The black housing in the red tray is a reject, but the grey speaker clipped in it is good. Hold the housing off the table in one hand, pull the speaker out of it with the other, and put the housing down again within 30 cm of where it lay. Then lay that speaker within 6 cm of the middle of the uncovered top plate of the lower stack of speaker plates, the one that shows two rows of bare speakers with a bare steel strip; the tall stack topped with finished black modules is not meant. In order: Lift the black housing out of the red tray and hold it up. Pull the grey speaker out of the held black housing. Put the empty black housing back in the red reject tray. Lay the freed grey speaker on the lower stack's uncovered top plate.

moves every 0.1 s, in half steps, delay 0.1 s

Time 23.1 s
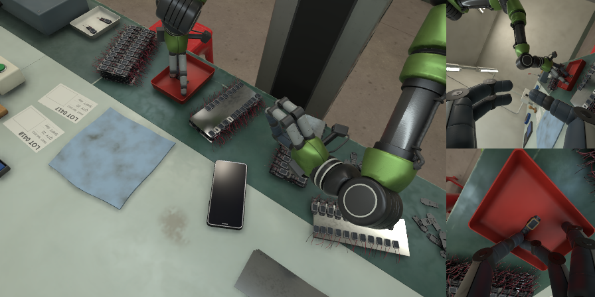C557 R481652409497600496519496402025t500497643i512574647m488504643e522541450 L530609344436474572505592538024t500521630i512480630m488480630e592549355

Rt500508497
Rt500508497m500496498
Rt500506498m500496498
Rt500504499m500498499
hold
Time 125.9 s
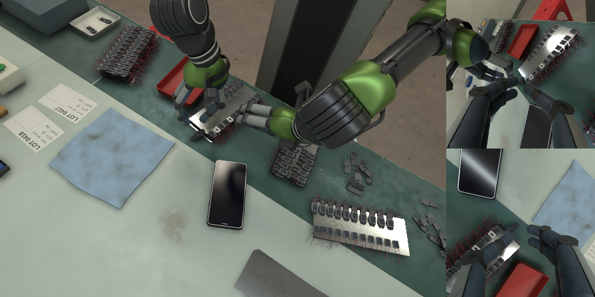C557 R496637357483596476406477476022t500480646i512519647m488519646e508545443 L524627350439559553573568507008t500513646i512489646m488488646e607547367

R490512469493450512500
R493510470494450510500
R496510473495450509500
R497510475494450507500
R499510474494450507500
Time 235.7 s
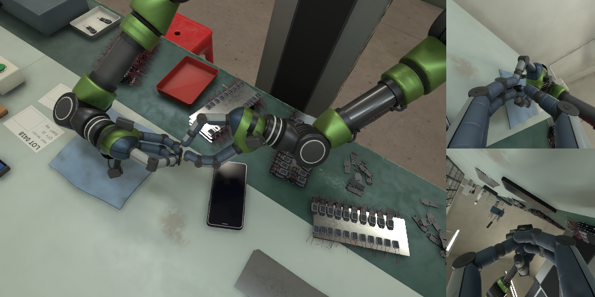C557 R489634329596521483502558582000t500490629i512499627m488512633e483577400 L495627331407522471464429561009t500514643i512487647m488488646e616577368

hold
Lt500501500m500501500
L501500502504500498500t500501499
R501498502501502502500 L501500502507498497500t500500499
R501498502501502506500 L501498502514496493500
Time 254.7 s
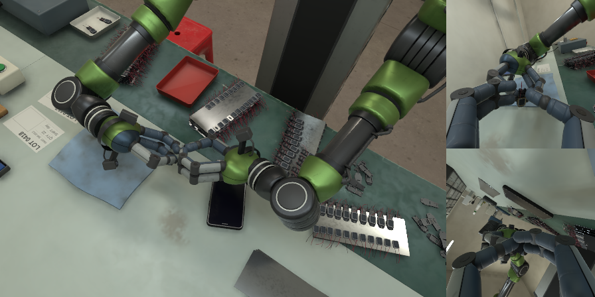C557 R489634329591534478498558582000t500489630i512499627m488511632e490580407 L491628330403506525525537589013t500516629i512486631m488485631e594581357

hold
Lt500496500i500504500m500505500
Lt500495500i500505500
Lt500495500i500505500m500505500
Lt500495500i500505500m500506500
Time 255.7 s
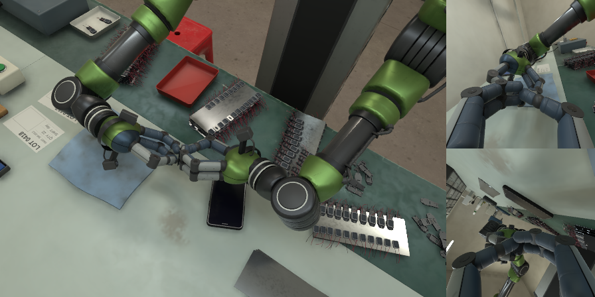C557 R489634329591534478498558582000t500489630i512499627m488511632e490580407 L491628331403506525525537589000t500506629i512495630m488496630e594581357

hold
Rt500510494m500485491 Lt500499500i500501500m500501500
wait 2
L501500502
L499500503
hold
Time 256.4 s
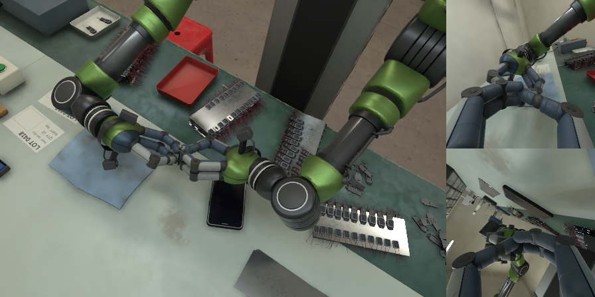C557 R489634329591534478498558582000t500489630i512499627m488511632e490580407 L491628331403506525525537589000t500506629i512496630m488496630e594581357

hold
L499498503
hold
hold
hold
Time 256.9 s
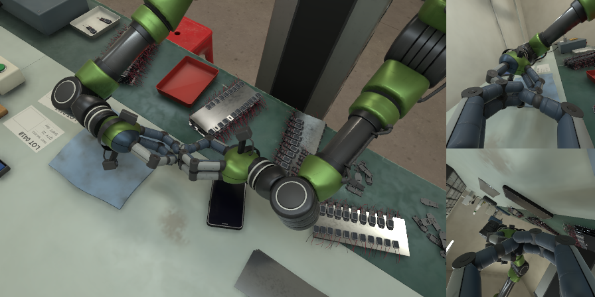C557 R489634329591534478498558582000t500489630i512499627m488511632e490580407 L491628331403506525525537589000t500505629i512496630m488496630e594581357

hold
hold
hold
hold
hold
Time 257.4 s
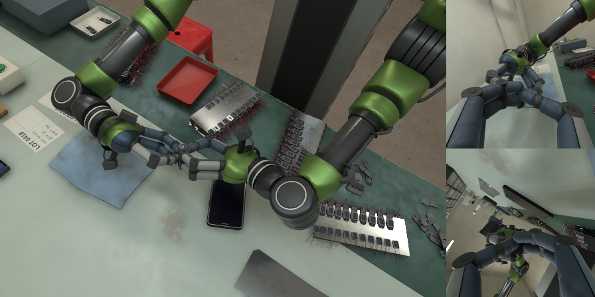C557 R489634329591534478498558582000t500489630i512499627m488511632e490580407 L491628331403506525525537589000t500506629i512496630m488496630e594581357

hold
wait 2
Lt500502500i500498500m500498500
Lt500507500i500493500m500493500
Lt500509500i500491500m500491500
hold
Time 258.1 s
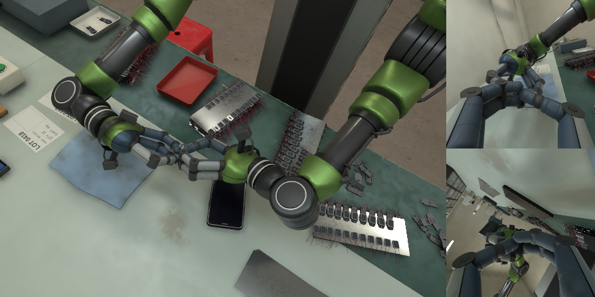C557 R489634329591534478498558582000t500489630i512499627m488511632e490580407 L491628331403506525525537589001t500510629i512492630m488492630e594581357

hold
Lm500498500
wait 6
L500500500
L498500501
hold
hold
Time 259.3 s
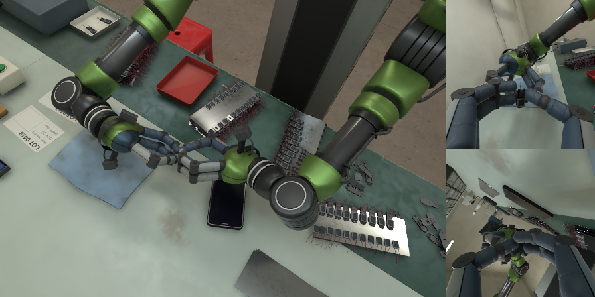C557 R489634329591534478498558582000t500489630i512499627m488511632e490580407 L490629331403506525525537589012t500515629i512486630m488486631e594581357

hold
Lm500501500
Lt500496500i500505500m500505500
hold
Lt500496500m500505500
Lt500496500i500505500m500505500
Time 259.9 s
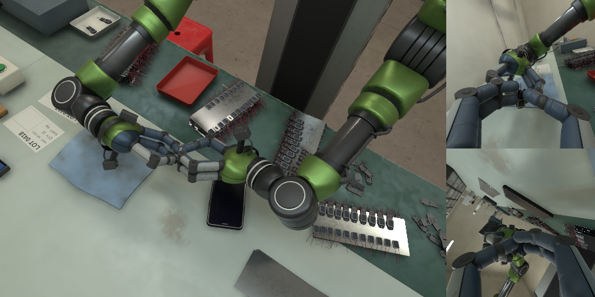C557 R489634329591534478498558582000t500489630i512499627m488511632e490580407 L490629331403506525525537589004t500511629i512491630m488490631e594581357

Lt500496500i500505500m500501500
Lt500496500m500499499
Lt500500499i500500499m500502499
Lt500499498i500501498m500504498
hold
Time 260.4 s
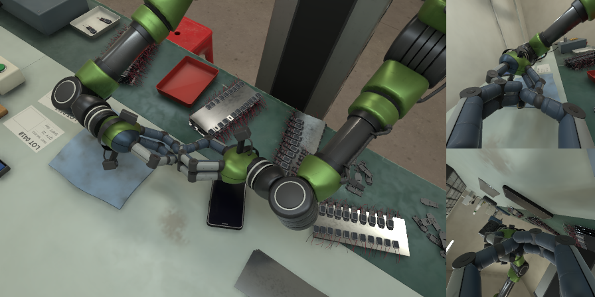C557 R489634329591534478498558582000t500489630i512499627m488511632e490580407 L490629331403506525525537589000t500508628i512494630m488491631e594581357

Lt500498499
Li500501500
hold
hold
Lt500501500i500499500m500503499
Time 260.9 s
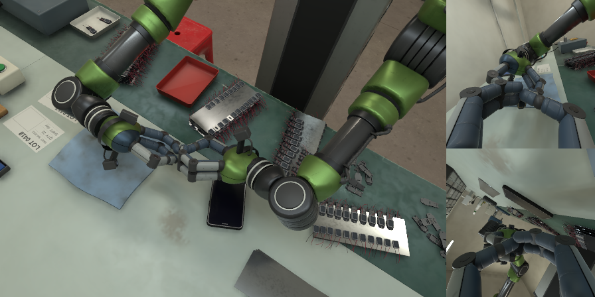C557 R489634330591534478498558582000t500489630i512499627m488511632e490580407 L490628331403506525525537589000t500507628i512495629m488492630e594581357

Lt500504501i500496501m500499500
Lt500507501i500492501m500495500
Lt500507501m500495500
Lm500495500
L501498502501500502500m500498500
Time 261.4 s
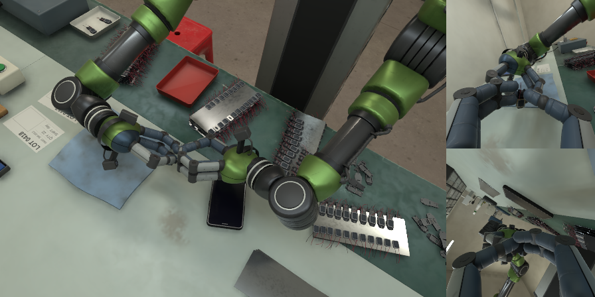C557 R489634329591534478498558582000t500489630i512499627m488511632e490580407 L490629331403506525525537589010t500514629i512487630m488487631e594581357

Li500499500
Li500499500
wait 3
L501494502
hold
hold
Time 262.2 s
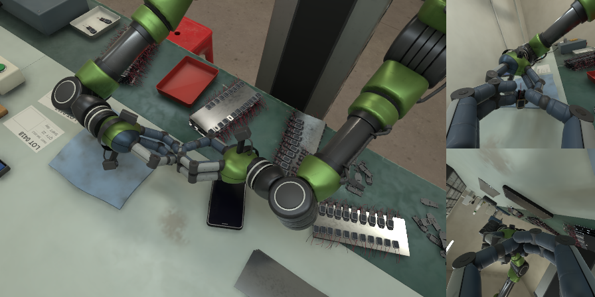C557 R489634329591534478498558582000t500489630i512499627m488511632e490580407 L490628331403505525525537590012t500515629i512486631m488486631e594581357

hold
Li500501500m500501500
Lt500496500i500505500m500505500
hold
Lt500496500i500505500m500505500
Lt500496500i500505500m500505500
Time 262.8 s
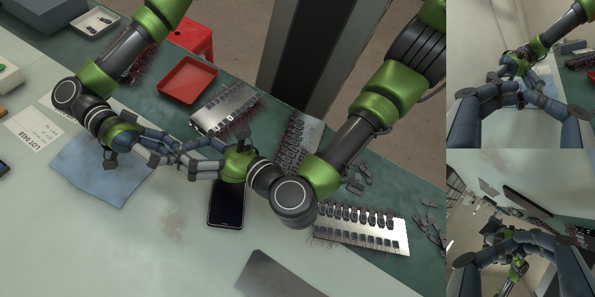C557 R489634329591534478498558582000t500489630i512499627m488511632e490580407 L490628331403505525525537590004t500511629i512491631m488491631e594581357

Lt500496500i500505500m500505500
Lt500496501i500504500m500500499
Lt500500499i500500499m500501499
Rt500509495m500484490 Lt500499499i500501499m500503498
L501498502t500499498i500501498
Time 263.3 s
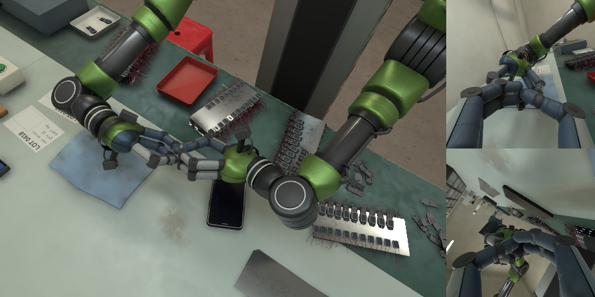C557 R489634329591534478498558582000t500489630i512499627m488511632e490580407 L490628331403505525525537590000t500508629i512494630m488492631e594581357

Lt500498499i500502499m500504498
hold
hold
hold
Li500499500m500501500
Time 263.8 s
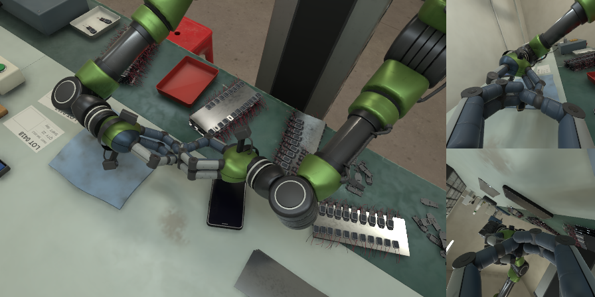C557 R489634329591534478498558582000t500489630i512499627m488511632e490580407 L490628331403505525525537590000t500506628i512496629m488494630e594581357

Lt500504501i500496501m500497500
Lt500508501i500492501m500493500
Li500492501m500492501
Lt500505501
Li500497500
Lm500499500
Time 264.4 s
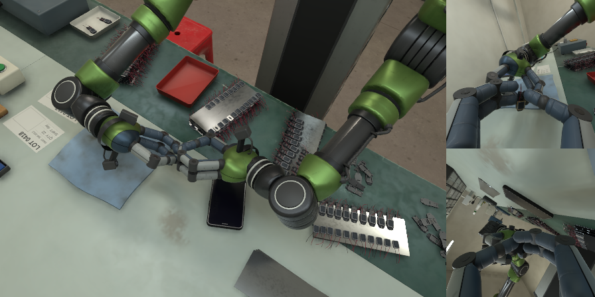C557 R489634329591534478498558582000t500489630i512499627m488511632e490580407 L490628331403505525525537590011t500515629i512487631m488486631e594581357

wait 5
L503500501501496502500
L504500503502490504500
L504500503500486504500
L504500503501484506500
L504498503500486504500
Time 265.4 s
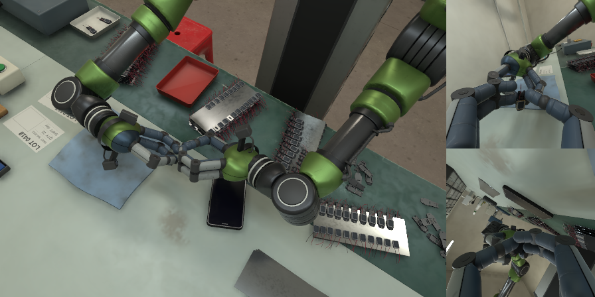C557 R489634329591534478498558582000t500489630i512499627m488511632e490580407 L490628331402503519519537591012t500515630i512486630m488486631e596581359

hold
hold
hold
hold
Lt500495500i500505500m500505500
hold
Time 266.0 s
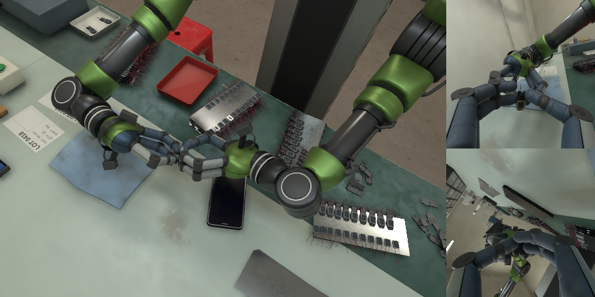C557 R489634329591534478498558582000t500489630i512499627m488511632e490580407 L491628331401502515515537592010t500514630i512487630m488487631e597581361

Lt500495500i500505500m500505500
Lt500495500i500505500m500505500
Lt500495500i500505500m500505500
Lt500498499i500501499m500501499
Lt500497498i500502499m500503499
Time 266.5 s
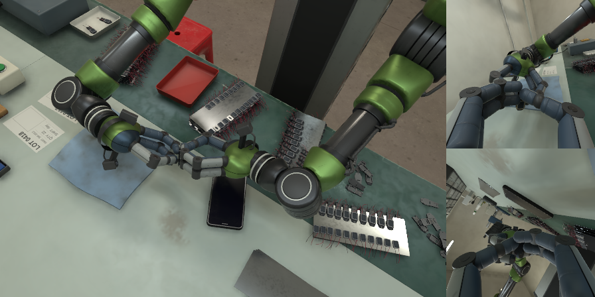C557 R489634329591534478498558582000t500489630i512499627m488511632e490580407 L491628331401502515515537592000t500506629i512494630m488493631e597581361

Lm500503498
hold
Lt500498499i500502499
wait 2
Lt500502500i500498500m500498500
Lt500507501i500494501m500494501
Lt500510501i500491501m500491501
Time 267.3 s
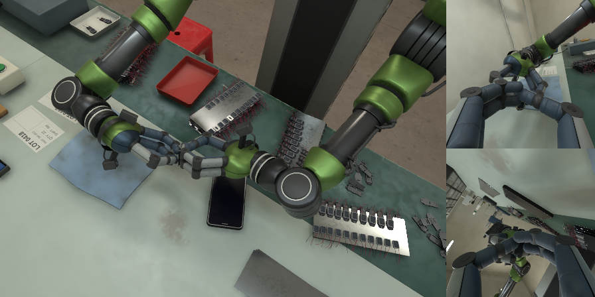C557 R489634329591534478498558582000t500489630i512499627m488511632e490580407 L491628331401502515515537592000t500507628i512493630m488493630e597581361

hold
hold
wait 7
L500500500
L498500501
hold
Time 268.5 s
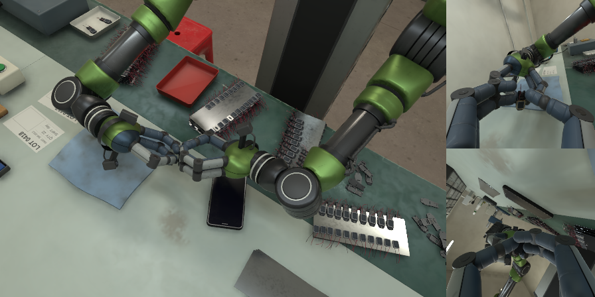C557 R489634329591534478498558582000t500489630i512499627m488511632e490580407 L491628331401502515515537592012t500515629i512486631m488486631e597581361

hold
L501498502
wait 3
L503500501
hold
hold
L503498501
Lt500496500i500504500m500504500
Lt500495500i500505500m500505500
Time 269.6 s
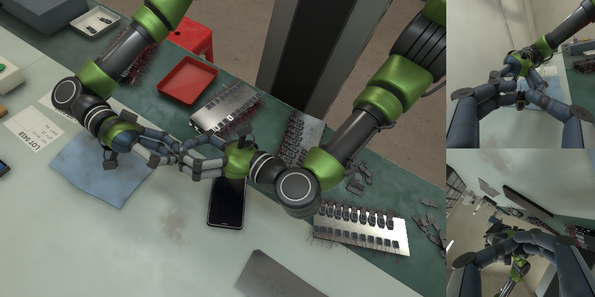C557 R489634329591534478498558582000t500489630i512499627m488511632e490580407 L490628331401502515515537592012t500515629i512486631m488486631e597581361

Lt500495500i500505500m500505500
Lt500495500i500505500m500505500
Lt500495500i500505500m500505500
Lt500499500i500501500m500501500
Lt500498499i500502499m500502499
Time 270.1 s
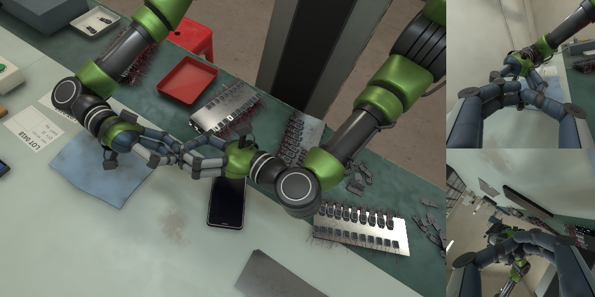C557 R489634329591534478498558582000t500489630i512499627m488511632e490580407 L490628331401502515515537592000t500507629i512494631m488493631e597581361

Lt500497498i500503498m500503498
hold
hold
Lt500497499i500502499m500504498
Lt500494496i500505497m500506496
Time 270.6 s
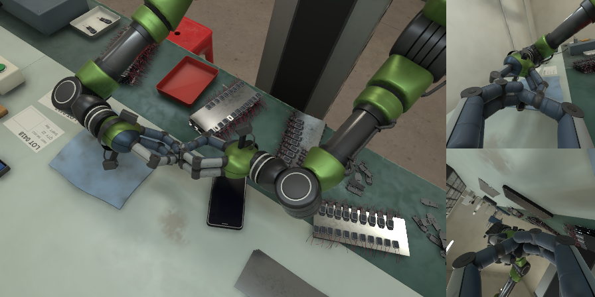C557 R489634329591534478498558582000t500489630i512499627m488511632e490580407 L490628331401502515515537592000t500505628i512495630m488494631e597581361

L502500504t500491494i500507496m500509495
Li500507496
Lt500491494m500510495
Li500506497m500509495
hold
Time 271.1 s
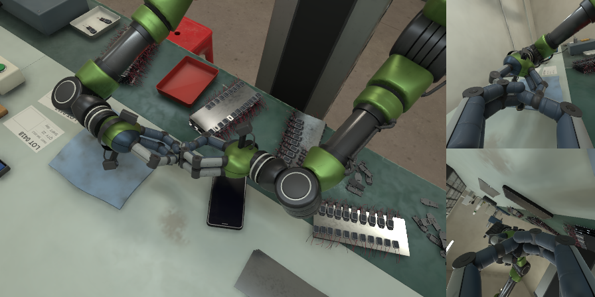C557 R489634329591534478498558582000t500489630i512499627m488511632e490580407 L490628331401502515515537592000t500503627i512497629m488495630e597581361

Li500507497
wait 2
L503500501
L504500500i500506496
L505500502
Rt500510493m500486491 L505500502
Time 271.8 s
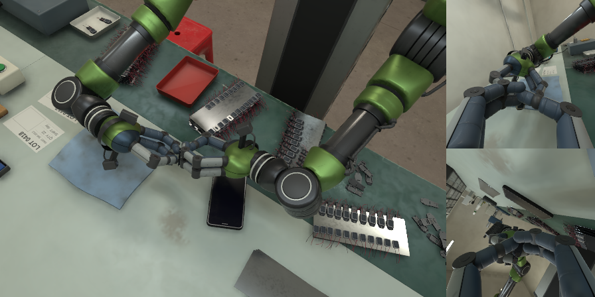C557 R489634329591534478498558582000t500489630i512499627m488511632e490580407 L491628331401502515515537592000t500503627i512498629m488495630e598581361

Lt500491494
hold
hold
Lm500509494
L505500502
hold
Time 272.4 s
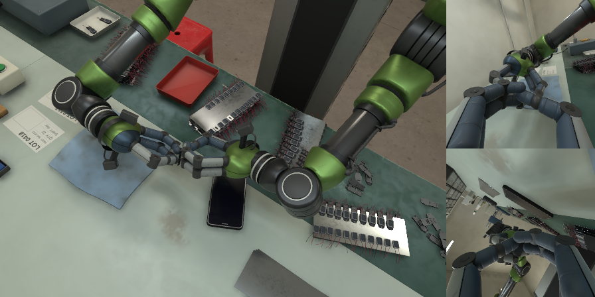C557 R489634329591534478498558582000t500489630i512499627m488511632e490580407 L491628331401502515515537592000t500503627i512498629m488496630e598581361

L507500501
hold
hold
Li500506497
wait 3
L507500501
hold
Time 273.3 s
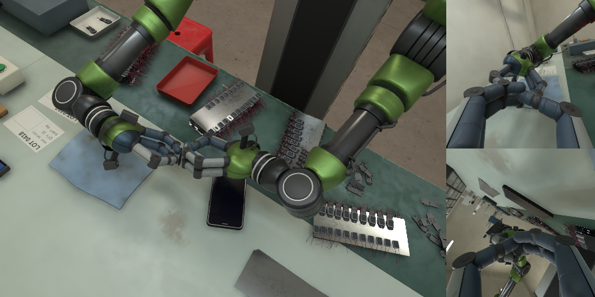C557 R489634329591534478498558582000t500489630i512499627m488511632e490580407 L491628331401502515515537592000t500503627i512498629m488496631e598581361

hold
L507500501t500496498i500502500m500505497
hold
Lt500497498
Lt500498499i500501500m500504497
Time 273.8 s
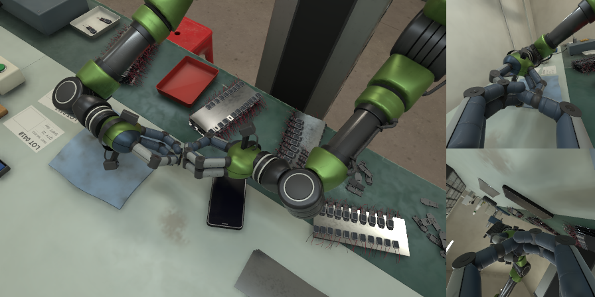C557 R489634329591534478498558582000t500489630i512499627m488511632e490580407 L492628331401502515515537592000t500504628i512498629m488495632e598581361

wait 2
Lt500497498i500502499m500505496
Lt500496498
hold
Lt500484486i500513491m500516487
hold
Lm500516488
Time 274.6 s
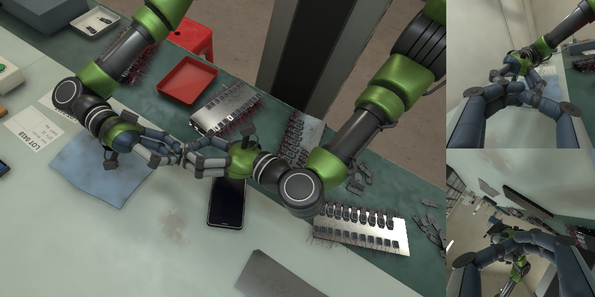C557 R489634329591534478498558582000t500489630i512499627m488511632e490580407 L492628331401502515515537592000t500501627i512499628m488495632e598581361

Lt500487490i500511494
Li500511493
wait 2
L505498502
hold
L508500503
